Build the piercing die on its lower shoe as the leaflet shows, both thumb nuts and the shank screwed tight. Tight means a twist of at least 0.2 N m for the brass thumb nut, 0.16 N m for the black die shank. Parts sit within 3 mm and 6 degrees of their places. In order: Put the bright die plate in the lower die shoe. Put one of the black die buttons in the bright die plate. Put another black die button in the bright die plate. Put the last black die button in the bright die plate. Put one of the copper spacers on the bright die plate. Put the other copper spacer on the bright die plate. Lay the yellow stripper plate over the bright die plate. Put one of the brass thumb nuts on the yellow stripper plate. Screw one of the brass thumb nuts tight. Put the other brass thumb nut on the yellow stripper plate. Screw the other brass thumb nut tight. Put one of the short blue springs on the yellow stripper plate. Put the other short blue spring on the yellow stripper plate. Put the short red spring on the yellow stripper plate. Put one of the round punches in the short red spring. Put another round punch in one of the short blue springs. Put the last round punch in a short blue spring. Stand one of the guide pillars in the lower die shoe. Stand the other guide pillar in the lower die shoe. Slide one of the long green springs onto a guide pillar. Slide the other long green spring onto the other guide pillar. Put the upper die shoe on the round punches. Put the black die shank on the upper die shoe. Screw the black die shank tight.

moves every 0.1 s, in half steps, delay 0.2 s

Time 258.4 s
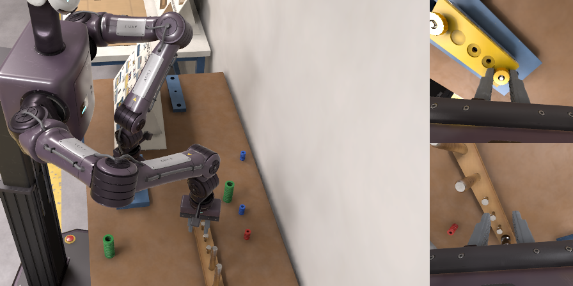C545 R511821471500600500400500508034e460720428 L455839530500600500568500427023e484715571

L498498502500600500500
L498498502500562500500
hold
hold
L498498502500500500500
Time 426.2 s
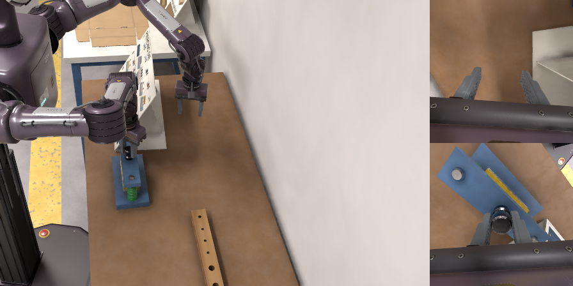C545 R452819543501600500418501557029e448721475 L501821600500600500400500508062e443721638

hold
hold
hold
R498498500500496500510
R498498500500484500509
R498498500500444500500e497478510
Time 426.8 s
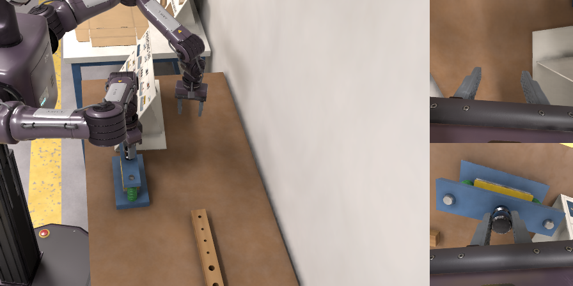C545 R452819543500600500447501585029e448723475 L501821600500600500400500508062e443721637

R498498500500406500500
R496498500500388498500
R496498498500386500500e495470511
R498498496500386500500
R498500496500386500500e491466517
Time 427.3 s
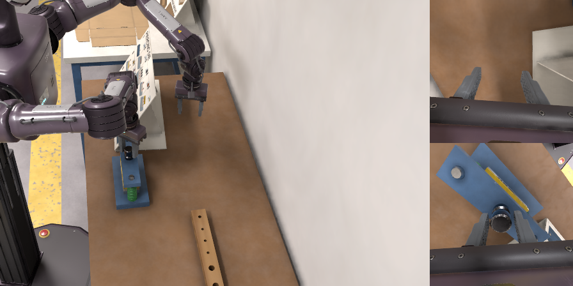C545 R452819543501600500407501538038e447718477 L501821600500600500400500508062e443721638

R496500498500386500500
R498498500502388500500
R498498498502388500500e489470517
R498498498500386500500
R498498498500386500500
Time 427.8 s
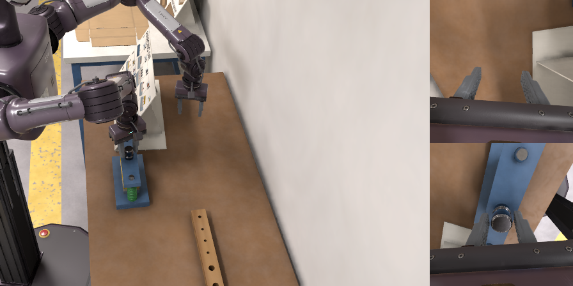C545 R452819543500600501424500435038e445709480 L501821600500600500400500508062e443721637

R498498498500388500500e484468526
R496498496502388500500
R496498496502386500500
R498498498500386500500
R498500498500388500500e493488517
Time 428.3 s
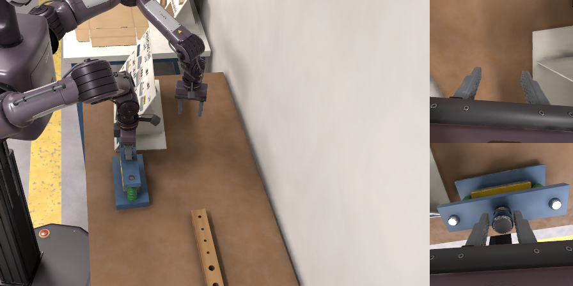C545 R452819543499600500522501403038e441699487 L501821600500600500400500508062e443721637

R498500498502388500500e502502504
R498498498502386500500e504506498
R498498498500386500500e500502504
R498498498500388500500e501502506
R498498498500388500500e502504502
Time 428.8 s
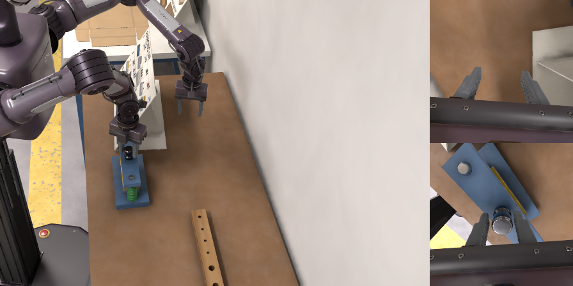C545 R452819543499600500597501475038e439696490 L501821600500600500400500508062e444721637

R498500498500386500500e500502502
R498500498500386500500e500500504
R498498496500394500500e504506498
R498498496500436500500
R498500498502480500500
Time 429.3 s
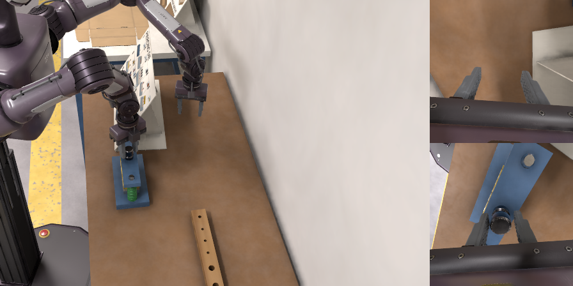C545 R452819543500600499559501581038e439696490 L501821600500600500400500508062e443721637

hold
R496498498500500500500
R496498498500500500462
R498498498500504500500
R498500498500516500500
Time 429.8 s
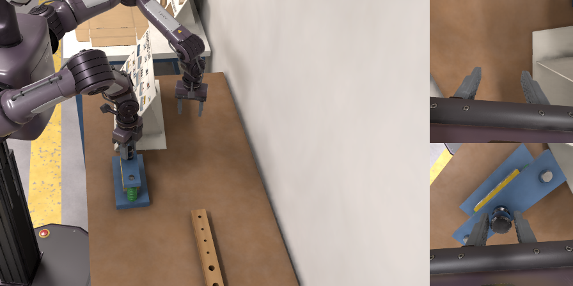C545 R452819543500600499542501591038e439696490 L501821600500600500400500508062e443721637

R498500498500554500500
R498498498500592500500
R498498498500610500500
R498498498500614500500
R498498498500614500500
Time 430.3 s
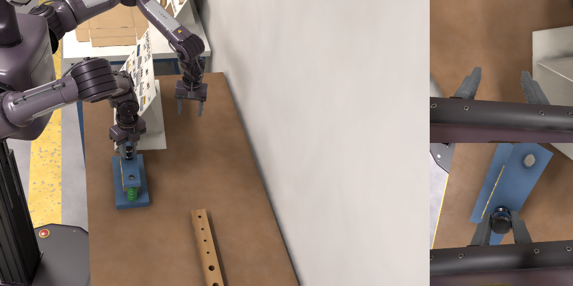C545 R452819543499600499587501549030e442702486 L501821600500600500400500508062e443721637

R498498498500614500500
R496498498500614500500
R496498498500612500500
R496498498500612500500
R496498498500614500500e507528489
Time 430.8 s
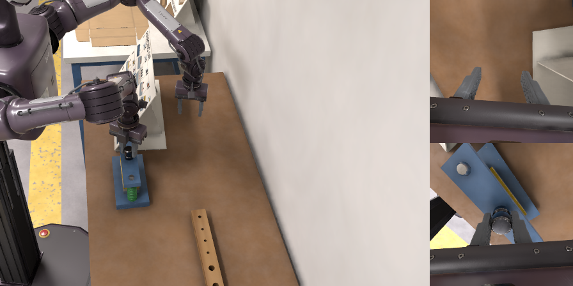C545 R452819543499600500589501454029e445710480 L501821600500600500400500508062e443721637

R496498498500614500500
R494498501500612500500
R494498501500612500500
R496498500500614502500e504524496
R496498500500614502500e502506498
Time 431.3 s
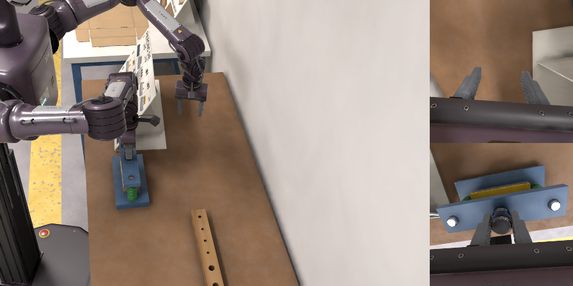C545 R452819543500600501501501400029e447719476 L501821600500600500400500508062e443721638

R494498503500612500500e500500504
R496498502500612500500e500498504
R496498502502612500500e500502502
R496498502502614500500e500498500
R496498502500614500500e500500504
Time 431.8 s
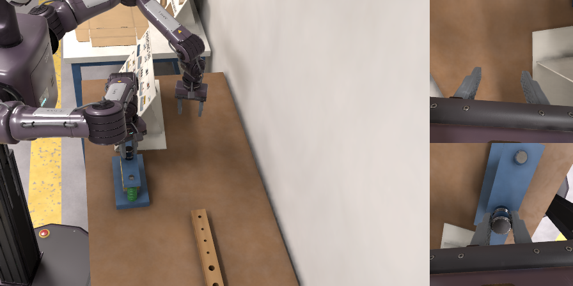C545 R452819543500600500407500463029e448722475 L501821600500600500400500508062e443721638

R498498502500612500500e500498504
R498498502502614500500e500502500
R498498502502614498500e500500502
R498498502500604498500e502506500
R500498502500564500500
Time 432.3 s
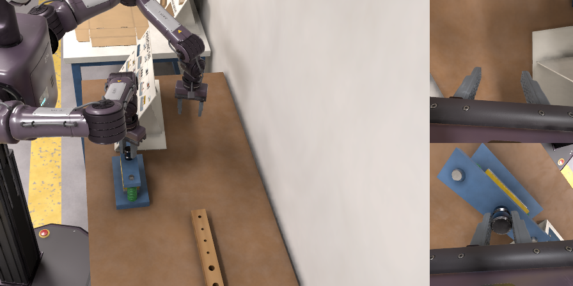C545 R452819543500600500418501557029e448721475 L501821600500600500400500508062e443721638

R500498502500522498500
hold
hold
R498498498500500500500
hold
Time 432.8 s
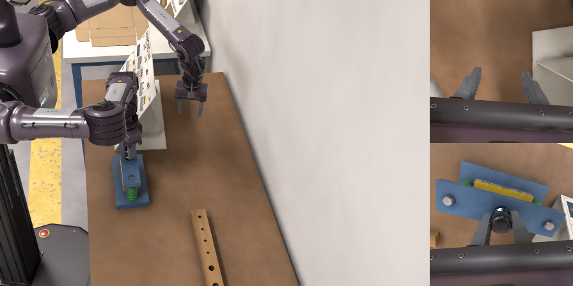C545 R452819543500600499447501585029e448723475 L501821600500600500400500508062e443721637

hold
hold
R498498500500494498510
R500498502500484498509
R500498502500446500500
R500498502502406500500
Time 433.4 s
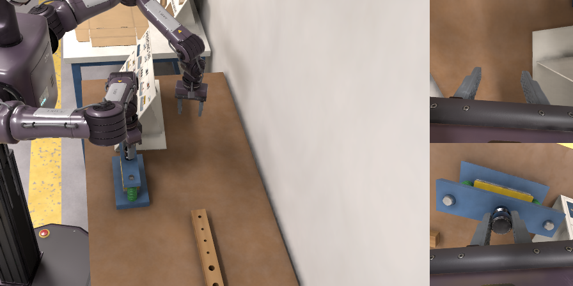C545 R452819543500600499444501583029e448722475 L501821600500600500400500508062e443721637

R498498500502388498500e495470509
R498500498500386498500
R498498496500386500500e493466515
R496498496500388500500
R498498496500388500500
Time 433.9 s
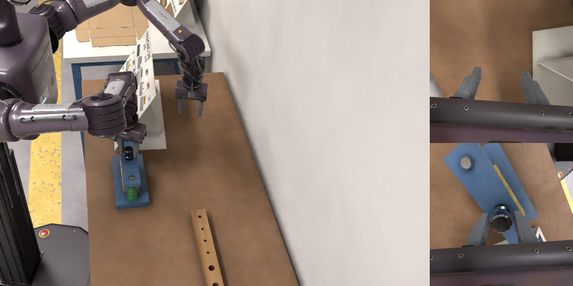C545 R452820543501600500401501517038e447717477 L501821600500600500400500508062e443721637

R498500498500386500500e490466519
R498498500502386500500
R498498498502388500500
R496498496500386498500e488468525
R496498496500386498500
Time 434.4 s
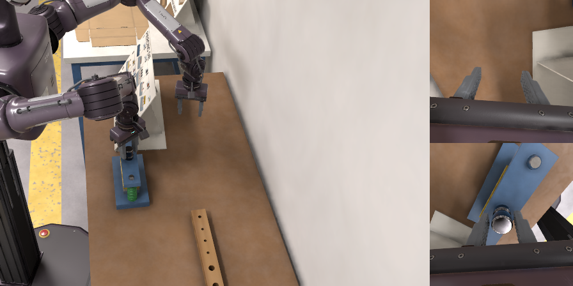C545 R452819543500600501440500420038e444707481 L501821600500600500400500508062e444721637

R498498498500388500500e485468530
R498500498500388500500
R498498498500388500500
R498498498500386500500e491488515
R498498498502386500500e500502502
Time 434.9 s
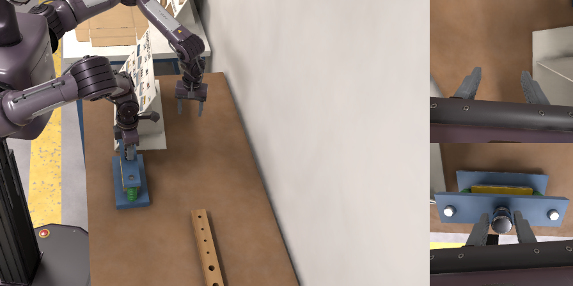C545 R452820543499600500543500410038e440698489 L501821600500600500400500508062e444721637

R498498498502388502500e504508498
R498498498500388500500e502504502
R498500498500386500500e502504504
R496500498500386500500e502506502
R498500498500386500500e500502502
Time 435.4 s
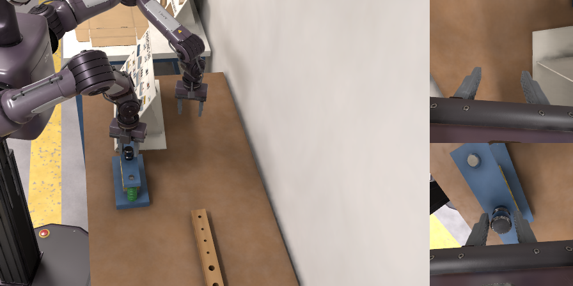C545 R452819543499600500600501496038e439696490 L501821600500600500400500508062e444721637

R498498498500386500500e500500504
R498498498500396500500e499498506
R498500498500436500500
R498498496500478500500
hold
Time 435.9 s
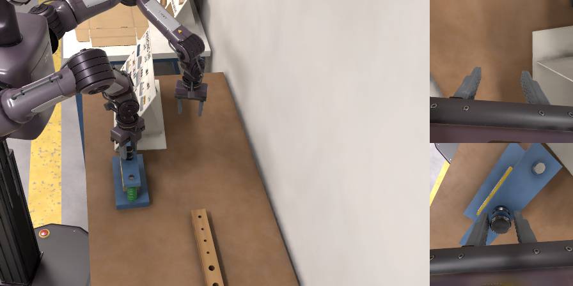C545 R452820543500600499546501589038e438696492 L501821600500600500400500508062e444721637

R498498498
R498500498500502500462
R498500498500504500500
R498498498500514500500
R498498498502554500500
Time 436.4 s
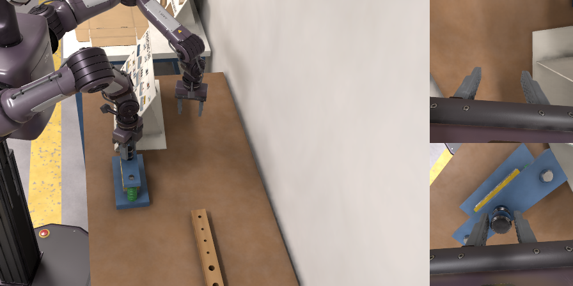C545 R452820543500600499543501590038e438696491 L501821600500600500400500508062e444721637

R498498498500594498500
R498500500500610500500
R496500500500612500500
R496500500500614500500
R496500500500614500500
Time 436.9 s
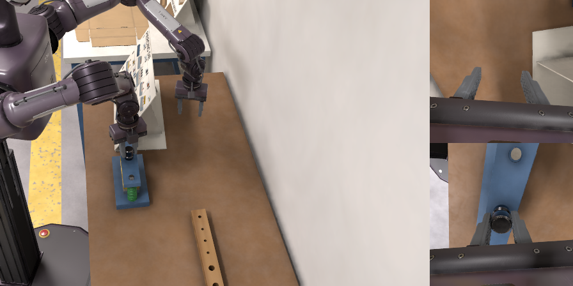C545 R452819543499600499592501539030e442701487 L501821600500600500400500508062e444721637

R498500500500614500500
R498500500500614500500
R498500500500612500500e511534483
R498500500500612500500
R498500500500614500500
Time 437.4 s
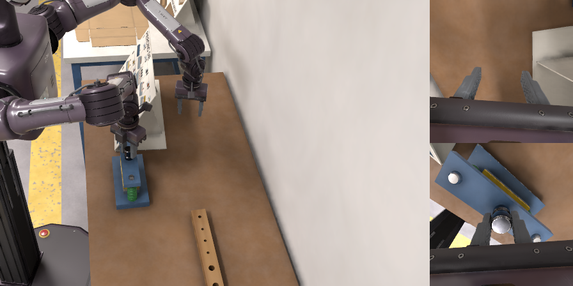C545 R452820543499600500577501436029e446711480 L501821600500600500400500508062e443721637

R498500500500614498500e507532485
R498500500500614498500
R498500500500614500500
R498500500500612500500e502512496
R498500500500612500500e500500500
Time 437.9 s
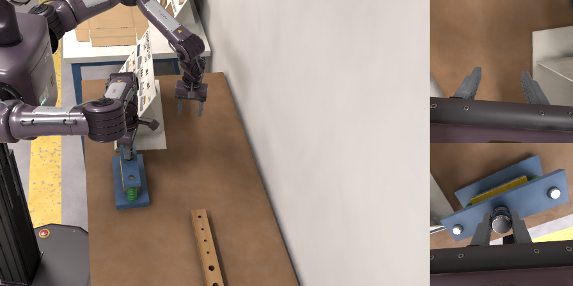C545 R452820543500600500468500405029e448722475 L501821600500600500400500508062e444721637

R498500500500614500500e500496502
R498500500500614500500e500500504
R498500500500612500500e500498504
R498500500500614500500e500502504
R498500500500614500500e500498504
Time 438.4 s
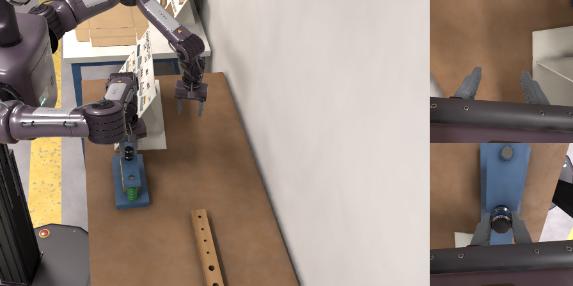C545 R452820543500600500404500474029e448722475 L501821600500600500400500508062e443721637

R498500500500614500500e500502504
R498500500500612500500e500500504
R498500500500604500500e500500504
R498500500500566500500
hold
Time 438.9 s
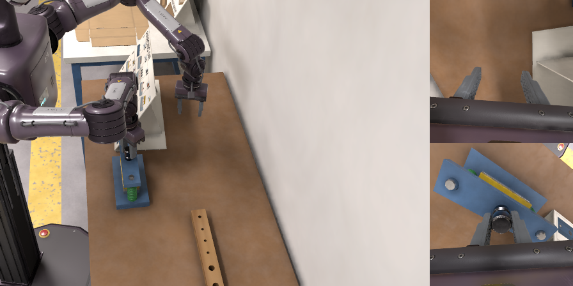C545 R452820543500600500438500579029e448721476 L501821600500600500400500508062e443721637

hold
hold
R498500500500496498510
R498500500500484498509
R498500500500446500500
R498500500500406500500
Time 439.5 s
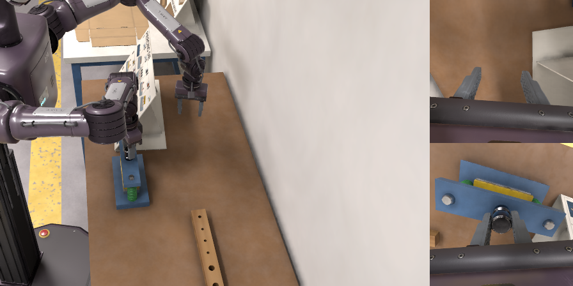C545 R452820543501600500446501584029e448722476 L501821600500600500400500508062e443721637

R496498498500388500500e495468511
R496498496500386498500
R496498496500386498500e491464517
R498498496500386500500
R498498498500386500500
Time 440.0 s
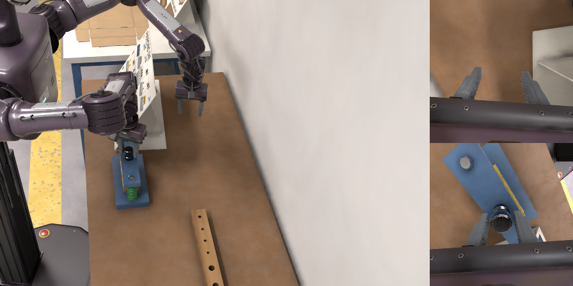C545 R452820543501600500401501517038e447715478 L501821600500600500400500508062e443721637

R498498500500388500500e490466519
R498500498500388500500
R498498498500386500500
R498498496500386500500e486468523
R496498496500388500500
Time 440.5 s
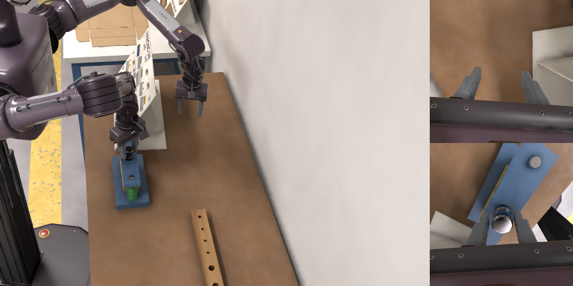C545 R452820543500600501440501420038e444706483 L501821600500600500400500508062e444721637

R496498498502388500500
R498498498502386500500e483472530
R500500498500386500500e490484521
R498500498500388500500e502504504
R496498498500388500500e506510497
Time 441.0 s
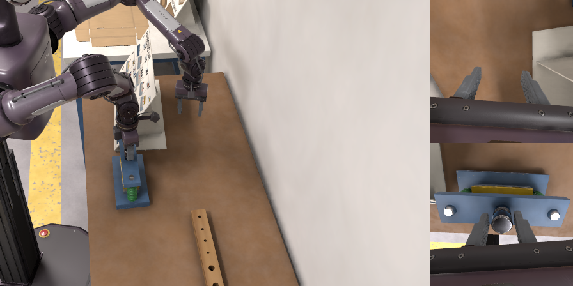C545 R452820543499600501543501410038e439697489 L501821600500600500400500508062e444721637

R498498496500386500500e500502504
R498500498500386500500e500502504
R498498498502386500500e502504500
R498498498502386500500e500500502
R498498498500388500500e500502504
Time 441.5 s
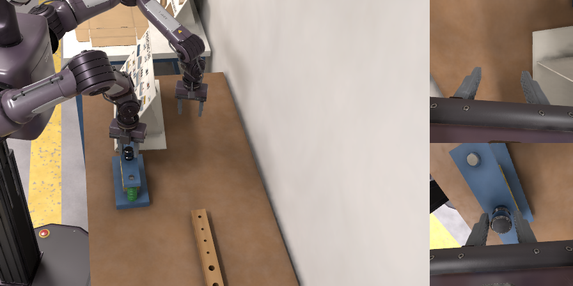C545 R452820543499600499600501497038e439697490 L501821600500600500400500508062e444721637

R498500498500388500500e502504502
R498500498500394500500e501500506
R498498498500434500500
hold
hold
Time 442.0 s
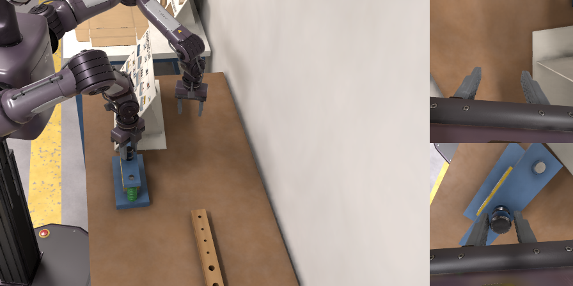C545 R452820543500600499546501589038e439696491 L501821600500600500400500508062e444721637

hold
R498500498500504500462
R498500498500514500500
R496498498500554500500
R498498498500594498500
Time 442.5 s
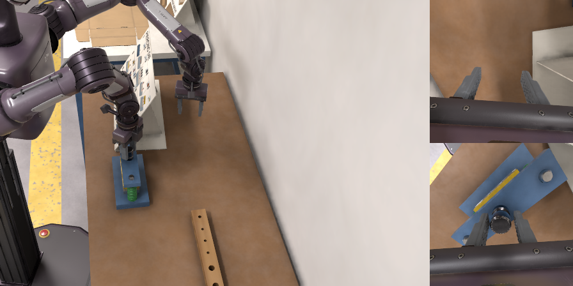C545 R452820543500600499545501589038e439696491 L501821600500600500400500508062e444721637

R498500496500610498500
R498500498500612500500
R498500498500614500500
R498500498500614500500
R498500498500614500500e512534479
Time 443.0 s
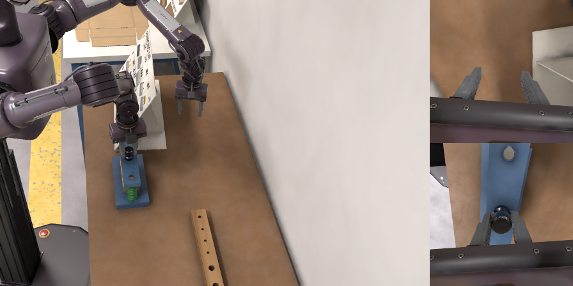C545 R452820543499600499596501529030e443703485 L501821600500600500400500508062e444721637

R496500498500612500500
R496500498500612500500
R496500498500614500500
R496500498500614500500e507532487
R496500500500612500500
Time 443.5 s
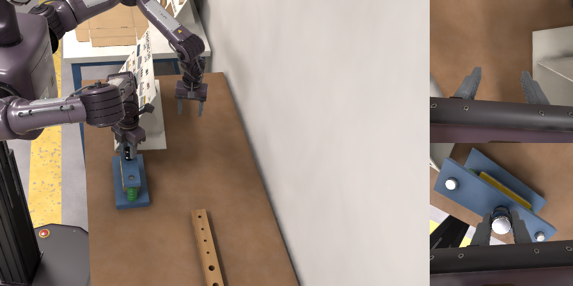C545 R452820543499600500561501421029e447715478 L501821600500600500400500508062e443721637

R496500500500612500500
R496500500500612500500
R496500500500614500500e502512498
R496500500500614500500e500500504
R496500500500614500500e500498504
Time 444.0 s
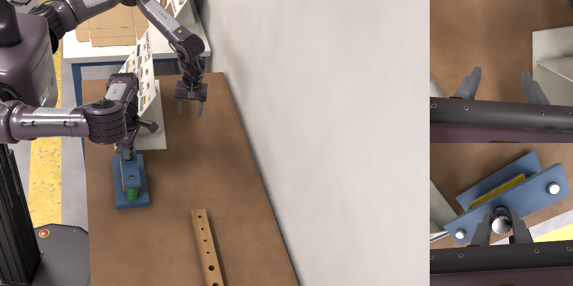C545 R452820543500600501469501405029e448722475 L501821600500600500400500508062e443721637

R496500500500614500500e501504506
R496500500500612500500e500498504
R498500500500612500500e500502504
R498500502500614500500e501500506
R498500500500614500500e501502506
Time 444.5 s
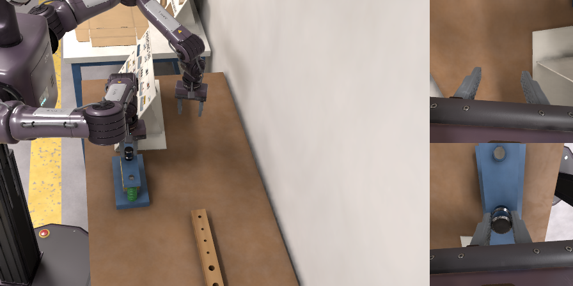C545 R452820543501600501401501484029e448721475 L501821600500600500400500508062e443721637

R498500500500614500500e501506506
R498500500500606500500e500502504
R498500500500564500500
R498500500500522500500
hold
